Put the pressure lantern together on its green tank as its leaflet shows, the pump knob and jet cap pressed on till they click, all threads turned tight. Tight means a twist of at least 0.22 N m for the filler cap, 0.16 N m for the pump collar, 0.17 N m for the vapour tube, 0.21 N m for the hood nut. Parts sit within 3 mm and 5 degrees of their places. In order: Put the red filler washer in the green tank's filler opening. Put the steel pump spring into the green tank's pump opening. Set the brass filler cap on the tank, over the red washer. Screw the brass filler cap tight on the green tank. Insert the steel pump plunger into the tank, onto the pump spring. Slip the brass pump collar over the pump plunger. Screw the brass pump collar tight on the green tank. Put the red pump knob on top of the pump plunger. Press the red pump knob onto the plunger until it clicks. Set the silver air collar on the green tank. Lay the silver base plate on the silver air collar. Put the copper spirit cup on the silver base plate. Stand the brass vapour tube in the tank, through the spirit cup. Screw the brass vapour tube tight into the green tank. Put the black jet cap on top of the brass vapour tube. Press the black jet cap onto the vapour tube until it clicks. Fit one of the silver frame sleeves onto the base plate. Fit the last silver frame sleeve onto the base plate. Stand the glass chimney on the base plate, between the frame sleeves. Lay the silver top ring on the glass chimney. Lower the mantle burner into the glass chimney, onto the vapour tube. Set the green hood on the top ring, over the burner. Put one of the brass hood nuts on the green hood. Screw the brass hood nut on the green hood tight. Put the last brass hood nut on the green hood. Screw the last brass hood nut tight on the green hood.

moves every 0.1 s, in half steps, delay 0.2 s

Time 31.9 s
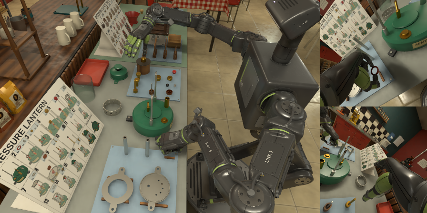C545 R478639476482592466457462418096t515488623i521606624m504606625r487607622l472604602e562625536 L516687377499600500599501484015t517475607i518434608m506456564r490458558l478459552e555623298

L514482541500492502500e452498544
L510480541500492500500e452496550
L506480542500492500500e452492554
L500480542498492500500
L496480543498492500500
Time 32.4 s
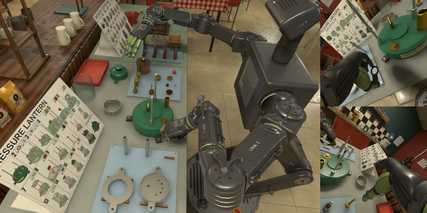C545 R478639476482592466457462418096t515488623i521606624m504606625r487607622l472604602e562625536 L520682388499600500600501492015t517475607i518434608m506456564r490458558l478459552e542622310

L491480541500492502500
L489482539500492502500
L485482537500492500500
L483482538500492500500
L481484538500492502500
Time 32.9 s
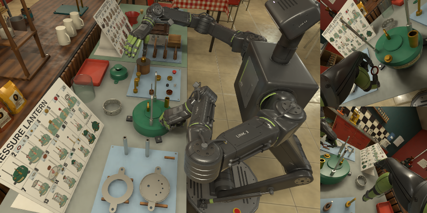C545 R478639476482592466457462418096t515488623i521606624m504606625r487607622l472604602e562625536 L518678400498600499600502500015t517475607i518434608m506456564r490458558l478459552e531620325

L481488538500492502500
L485498531500492500500e485496541
L488510525500494500500
L493518517
L495518508500498502500
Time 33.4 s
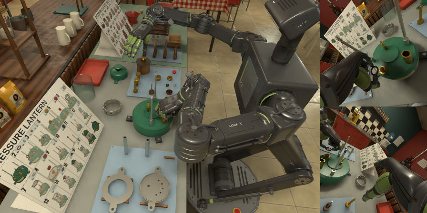C545 R478639476482592466457462418096t515488623i521606624m504606625r487607622l472604602e562626536 L513674410498600498600502507015t517475607i518434608m506456564r490458558l478459552e525618338

L498518502
L502514498
L502508498
hold
hold
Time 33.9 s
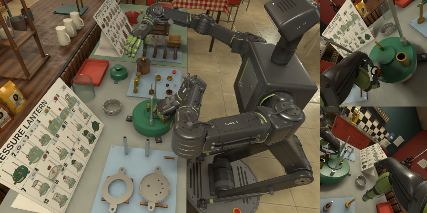C545 R478639476482592466457462418096t515488623i521606624m504606625r487607622l472604602e562626536 L511680413497600498600503509015t517475607i518434608m506456564r490458558l478459552e524622342

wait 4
L502498496
hold
L502498496
hold
hold
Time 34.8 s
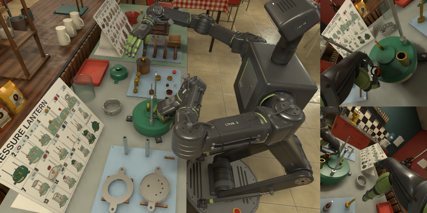C545 R478639476482592466457462418096t515488623i521606624m504606625r487607622l472604602e562626536 L511680413497600498600503509015t517475607i518434608m506456564r490458558l478459552e524622341

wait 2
L504500498502500502500
L504504498
L502506498
L502506498
L502504498
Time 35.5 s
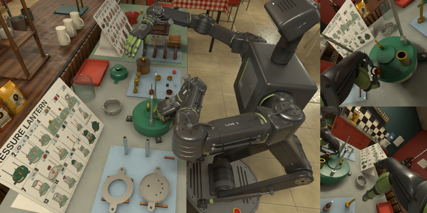C545 R478639476482592466457462418096t515488623i521606624m504606625r487607622l472604602e562626536 L511681413497600499600504509015t517475607i518434608m506456564r490458558l478459552e524622341

L502504498
L502504498
L502504498
L502502498
L502502498
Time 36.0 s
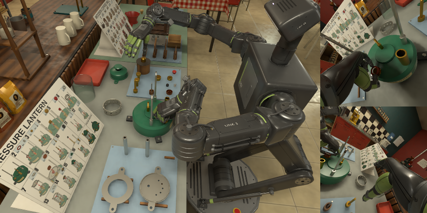C545 R478639476482592466457462418096t515488623i521606624m504606625r487607622l472604602e562626536 L511683413497600499600503509015t517475607i518434608m506456564r490458558l478459552e524624341

L502504498
L502504498
L502502498
L502502498
L502502498
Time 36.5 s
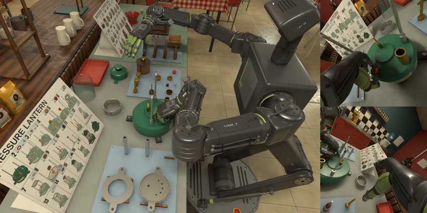C545 R478639476482592466457462418096t515488623i521606624m504606625r487607622l472604602e562626536 L511684413497600499600503509015t517475607i518434608m506456564r490458558l478459552e524624341

L502502500
L502502500
L502502498
L502502498
L502504498
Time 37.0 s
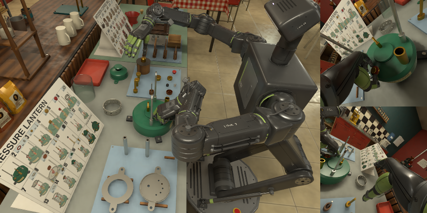C545 R478639476482592466457462418096t515488623i521606624m504606625r487607622l472604602e562626536 L511685413497600499600503509015t517475607i518434608m506456564r490458558l478459552e524625341

L502498498
hold
hold
hold
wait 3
Ri499500500m500496500
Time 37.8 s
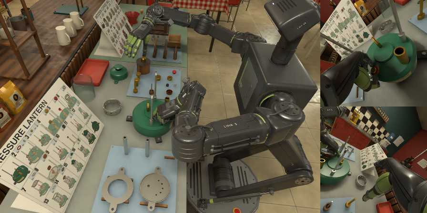C545 R478639476482592466457462418096t515488623i521606624m504606625r487607622l472604602e562626536 L511685413497600499600503509015t517475607i518434608m506456564r490458558l478459552e524625341

Ri498500500m500476497r500484501l500495502
Ri496500500m501450480r500456492l502471507
Ri495500500m502446456r502439465l506443491
Rm502468457r503454448l507443463
Rm501489475l504469455
Rr501497482l500493469
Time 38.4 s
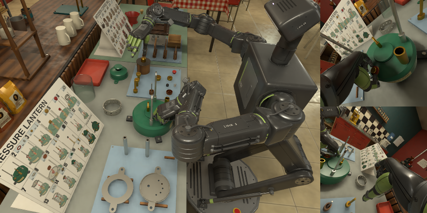C545 R478639476482592466457462418074t515488623i516605624m505548592r489548599l476556602e562626536 L511685413497600499600503509015t517475607i518434608m506456564r490458558l478459552e524625341

Rm500499495l500500490
Rr500501496l501501495 Lt499498498i500504498
Lt499499499i500502499
Rl500500499 Lt500501500i500499500
Rr500500499l500500499 Lt500503500i500497500
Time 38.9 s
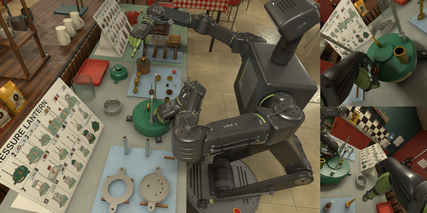C545 R478639476482592466457462418071t515488623i515604624m506544575r490540569l479538561e562626536 L511685413497600499600503509015t517475607i518434608m506456564r490458558l478459552e524625341

Rl501500500 Lt500505500i500495500
Rl501500500 Lt499507500i499491500m500501504r500501502l500501502
Lm500500506r500503503l500501504
Lm500500506r500501506l500501503
Lm500500505r500500505
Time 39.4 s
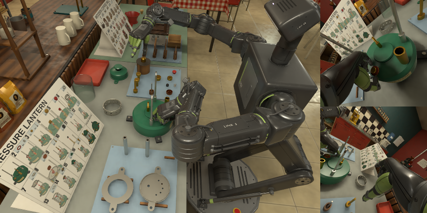C545 R478639476482592466457462418071t515488623i515604624m506544574r490540566l479539560e562626536 L511685413497600499600503509025t516481607i517426608m506457567r490459559l478460553e524625341

Lm500500504l501500502
Lr500500502
Lr500500502
Lm500500501l500500502
R504498498t500503501i500497501 L502496498
R522518504504506498500t500512501i500488501 L502468498
R545542512507512493500t500511501i500488501 L504434496l500501501
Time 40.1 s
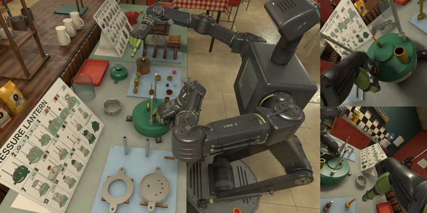C545 R478639476482592466457462418071t515488623i515604624m506544574r490540566l479539560e562626536 L511685413497600499600503509028t516483607i516424608m506456574r490460566l479460558e524625341

R562558519509516491500t500512500i500490499 L526432476500506500500
R568566522511518491500t500511500i500490500 L550448450502514502500
R570570520511518489500t500512500i500489500 L541464440504524506500e537478415
R570568518511518489500t500513500i500488500 L517472442505530508500l501500500e550480401
R568570520513518489500t500511500i500489500 L492474453507534507500
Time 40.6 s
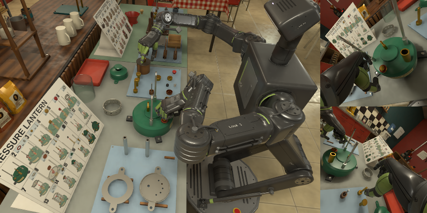C545 R490652481484595475445470422047t515504624i515587625m506544574r490540566l479539560e575628544 L516672408496600500600504504028t516483607i516424608m506456574r490460566l478461559e527619334

R568572522513518489500t500510500 L473472464507536507500
R568568522511518489500t500509500i500495500 L461470471507536507500
R568568522511518489500t500500499i500495499 L456468474507536507500
R564566521511516489500t501511497i502483496m500500498r500500498l500500498 L454466474507536507500
R560560519511514491500t500501500i500498500m500500501r500500499l499500500 L452466476507536509500
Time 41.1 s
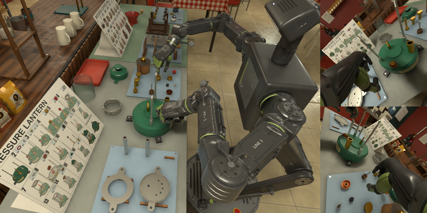C545 R509672488491599488430485430022t515521625i515572626m506544574r490540566l479539560e594628550 L513665396490599508595512473028t516483607i516424608m506456574r490460566l479461559e543616309

R550550516509514491500t501513498i501490498m500500499r500500498l500500499 L448468478507536509500
R541542513507512493500t499498502i498507502m500500501r500500501l500500501 L446468478507534509500
R531530511506508496500i499506501 L446466478507534509500
R523522508504506496500t499494501 L446466480505536510500
R514512503 L444466479505536510500
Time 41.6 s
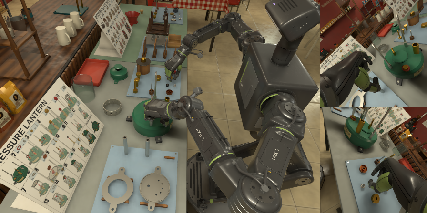C545 R524687493498600497421497439008t516530623i516561624m506544573r490540565l479539559e605626552 L500657391486598516582520446028t516483607i516424608m506456574r490460566l479461559e556617298

R506504501 L444466481507536507500
L446468480507536507500
L446466480507536509500
L448468482507534509500
L454470484507532509500e464506529
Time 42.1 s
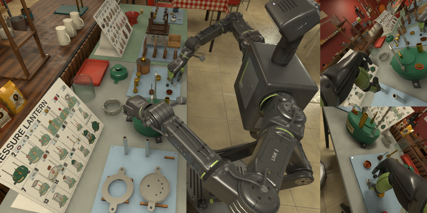C545 R528691495500600500418500442017t515524624i515569625m506544574r490540566l479539560e607626552 L483646385486595528555531422028t516483607i516424608m506456574r490460566l479461559e554618299

L465476487505526508500
L475482490502518506500
L488490495500510502500
hold
hold
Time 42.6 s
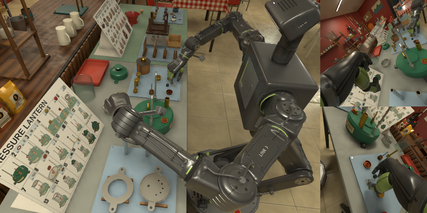C545 R528691495500600500418500442017t515524624i515569625m506544574r490540566l479539560e607626552 L472640382488593535532538413028t516483607i516424608m506456574r490460566l479461559e545620307

hold
hold
R502502500
R502506504502500500500
R502508504
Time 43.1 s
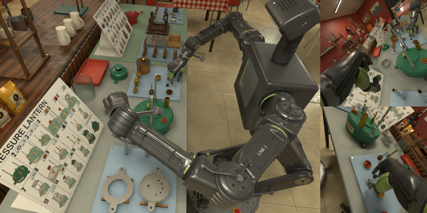C545 R528691495500600500418500442017t515524624i515569625m506544574r490540566l479539560e607625552 L471639382488593536529538412028t516483607i516424608m506456574r490460566l479461559e544620307

R502508504
R502508502
R502508500
R502508500
R500508500
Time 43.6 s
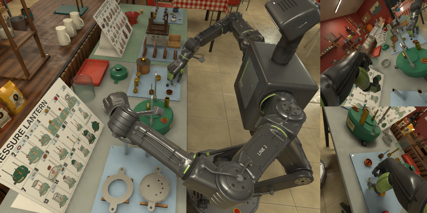C545 R528694496500600501418500442017t515524624i515569625m506544574r490540566l479539560e607626552 L471639382488593536529538412028t516483607i516424608m506456574r490460566l479461559e544620307

R500508500
R502508500
R502508500
R502508500
R502508500
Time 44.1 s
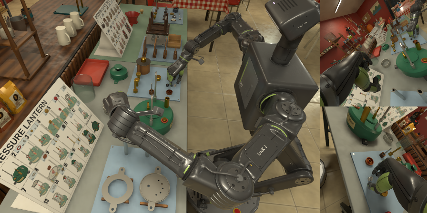C545 R528697496500600501418500442017t515524624i515569625m506544574r490540566l479539560e606627552 L471639382488593536529538412028t516483607i516424608m506456574r490460566l479461559e544620307

R502508498
R502506498
R502498500
hold
hold
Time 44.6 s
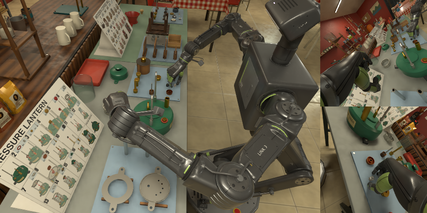C545 R528698496500600501418500442017t515524624i515569625m506544574r490540566l479539560e605627552 L471639382488593536529538412028t516483607i516424608m506456574r490460566l479461559e544620307

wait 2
Ri499501500
R504496500t500505500i499496500
R506492499i500496500
R506488499498502500500i500495500
Rt500504500i500495500
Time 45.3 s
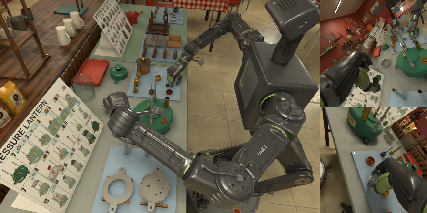C545 R528698496500600501418501442014t515527624i515568625m506544574r490540566l479539560e606627552 L471639382488593536529538412028t516483607i516424608m506456574r490460566l479461559e544620307

R504496500500500500500i500495500
Rt500503500i500495500
Rt500504500i501495500
Rt500504500i501495500
Rt500502500
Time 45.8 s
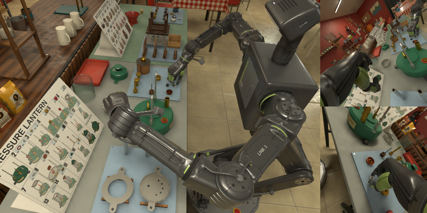C545 R529697496500600500418500443005t515532624i515560626m506544574r490540566l479539560e607626552 L471639382488593536529538412028t516483607i516424608m506456574r490460566l479461559e544620307

Rt500503499i500495498r500500499l500500499
Rt501505498i501494497m500500497r500500497l501500498
Rt501508498i501493498l501500497
Ri501494499m500500497r500500497
Rm500500497r500500497l500500497
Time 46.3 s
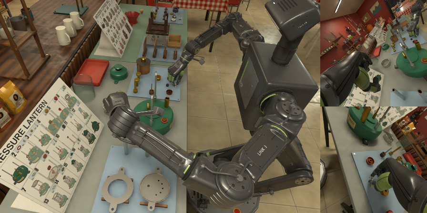C545 R529697496500600500418500443003t515533624i516557625m506544572r490540564l479539558e607626552 L471639382488593536529538412028t516483607i516424608m506456574r490460566l479461559e544620307

Rt501506498m500500497
R502496498
R502490498m500500497r500501498l500501499
R500484500
R500480500
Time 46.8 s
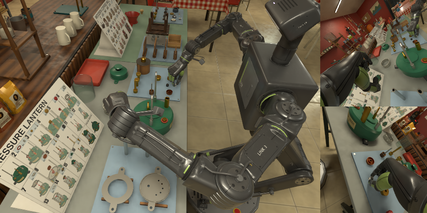C545 R529697495500600500418500443003t515533624i516558626m506544568r490540561l479539555e607626552 L471639382488593536529538412028t516483607i516424608m506456574r490460566l479461559e544620307

R502474498
R501470494500502500500
R499470488500504500500
R496464480500506500500
R494460472500510500500
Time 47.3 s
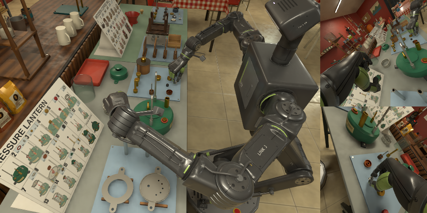C545 R529690495500600500417500444003t515533624i516558626m506544566r491541559l479540554e608625552 L471639382488593536529538412028t516483607i516424608m506456574r490460566l479461559e544620307

R490462459500514500500
R489466447500518500500
R487466437500520500500
R486464433500522500500
R484464433500524500500
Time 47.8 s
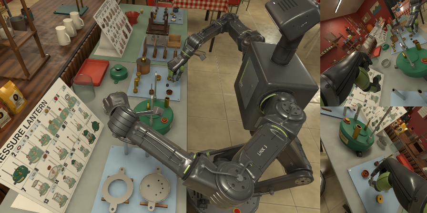C545 R526681484500600500411500455003t515533624i516558626m506544566r491541559l479540554e601627551 L471639382488593536529538412028t516483607i516424608m506456574r490460566l479461559e544620307

R486464435500524500500
R486464433500522500500e402506462
R486464433500522500500
R484464433500522500500
R484466435500522500500
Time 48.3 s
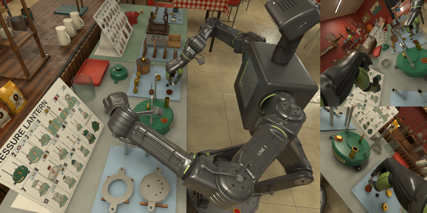C545 R521672465500600500403500475003t515533624i516558626m506544566r491541559l479540554e577632544 L471639382488593536529537412028t516483607i516424608m506456574r490460566l479461559e544620307

R486466435500522500500
R486466435500522500500
R487468441500522500500
R489474447502518500500e442478429
R492490456502514500500e459472447
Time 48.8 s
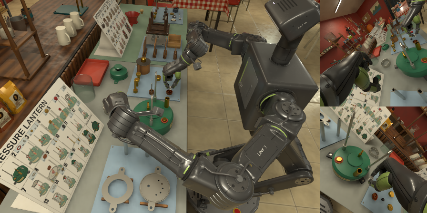C545 R516662447500600499400500496003t515533624i516558626m506544566r491541559l479540554e551630526 L471639381488593536529538412028t516483607i516424608m506456574r490460566l479461559e545620307

R495506468500512502500e475476464
R496514480498508502500e486494475
R499518488498504500500e493506487
R500516496500502500500
R500514500
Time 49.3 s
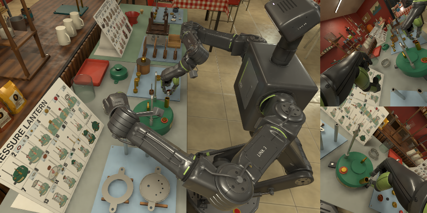C545 R514663438500600500400500508003t515533624i516558626m506544566r491541559l479540554e541625512 L471639381488593536529538412028t516483607i516424608m506456574r490460566l479461559e545620307

R502508502
R502500502
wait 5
R502498504
R502498506
hold
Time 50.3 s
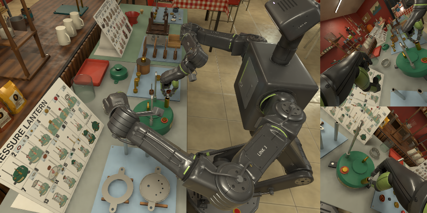C545 R514665437500600500400500509003t515533624i516558626m506544566r491541559l479540554e540627511 L471639381488593536529538412028t516483607i516424608m506456574r490460566l479461559e545619307

hold
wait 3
R502500504
R502502504
R502504502
R502506502
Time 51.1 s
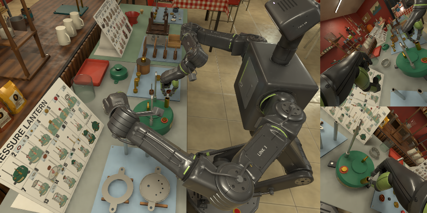C545 R514666438500600500400500509003t515533624i516558626m506544566r491541559l479540554e541627512 L471639381488593536529538412028t516483607i516424608m506456574r490460566l479461559e545619307

R502506502t502506499i501493498r499501499l500501499
R502504502
R502502502
R502502502
R502504502
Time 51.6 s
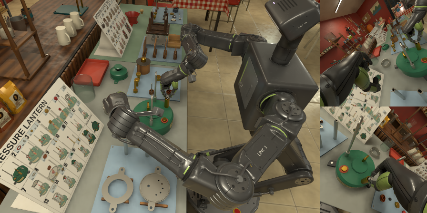C545 R514667438500600500400500509003t516533624i516557626m506544566r490541559l478541553e541628512 L471639381488593536529538412028t516483607i516424608m506456574r490460566l479461559e545619307

R502504502
R502502502
R502502502
R502504500
hold
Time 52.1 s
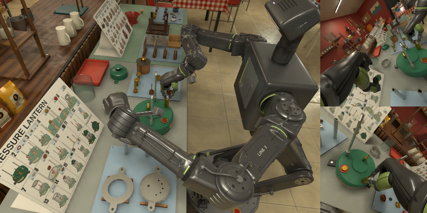C545 R514669438500600500400500509003t516533625i516557626m506544566r490542559l478541553e541629512 L471639381488593536529538412028t516483607i516424608m506456574r490460566l479461559e545619307

R502502502
R502504502
hold
R502498502
hold
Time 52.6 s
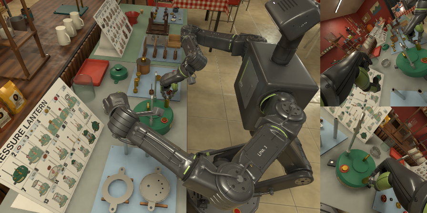C545 R514670438500600500400500509003t516533625i516557626m506544566r490542559l478541553e541629512 L471639381488593536529538412028t516483607i516424608m506456574r490460566l479461559e545619307

hold
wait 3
Rt500504499i501496499
Rt500501500i500499500
Rt500498500i500502500
Rt500496500i499504500
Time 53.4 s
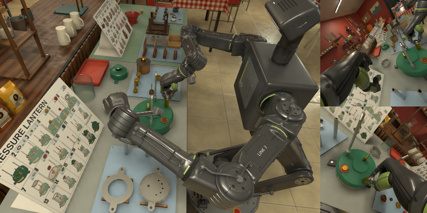C545 R514669438500600500400500509003t516533625i516557626m506544566r490542559l478541553e541629512 L471639381488593536529538412028t516483607i516424608m506456574r490460566l479461559e545619307

Rt500493499i499510499m500500501r500500501l500500501
Rt500482500i499523499m500500502r500500503l501498503
Rt499486500i499519500m500500502r500500504
Ri500511500m500500502l500500502
Ri500502500m500500506r500500502l500500502
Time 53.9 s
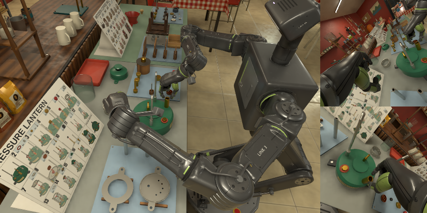C545 R514670438500600500400500509018t516523625i515569625m506544567r490541560l478540554e541629512 L471639381488593536529538412028t516483607i516424608m506456574r490460566l479461559e545619307

Rr500500502
Rr500500502l501499503
Rl500500502
R504486504r500499501
R513456509r500499501
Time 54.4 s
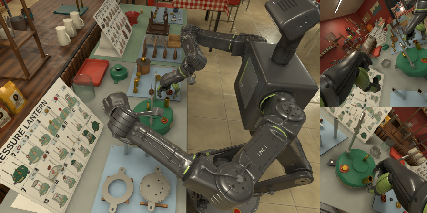C545 R514670438500600500400500509033t515514625i515580625m506544574r490541564l479539558e541629512 L471639381488593536529538412028t516483607i516424608m506456574r490460566l479461559e545619307

R528444522e508446521
R552462542500498500500l501500500e526452544
R560490565500498498500r500500501e544486567
R537514583500496498500e570510586
R510532593500496498500e588524595
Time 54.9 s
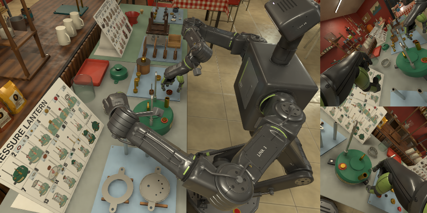C545 R518661441500600500400500508033t515514625i515580625m506544574r490540565l478539559e544621517 L471639381489593536529538412028t516483607i516424608m506456574r490460566l479461559e545619307

R490536593500496500500e598530588
R478538590500494500500e598526570
R469538587500494500500
R467540585500494500500
R465538585
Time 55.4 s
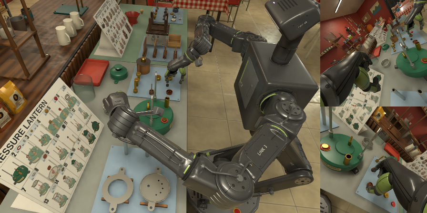C545 R522669467501600500400501504033t515514625i515580625m506544574r490540566l479539559e567627540 L471639382488593536529538412028t516483607i516424608m506456574r490460566l479461559e545619307

R465538585500496502500
R465538585500494502500
R465538581
R468534573500496500500
R473530564500496500500
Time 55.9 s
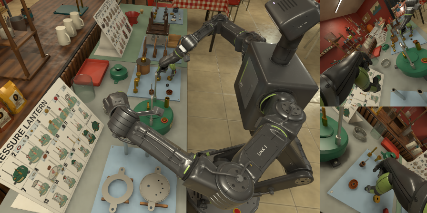C545 R512680490501600500400501498033t515514625i515580625m506544574r490540566l479539559e587628549 L471639382488593536529538412028t516483607i516424608m506456574r490460566l479461559e545620307

R478524554500498502500
R483518542500498502500
R488512529
R494506519
R497502508
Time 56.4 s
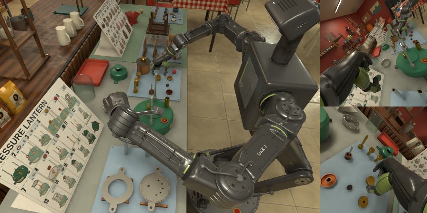C545 R505689507501600500400501495033t515514625i515580625m506544574r490540566l479539559e592629550 L471639382488593536529538412028t516483607i516424608m506456574r490460566l479461559e545620307

hold
hold
hold
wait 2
R502498500500498500500
R502496498
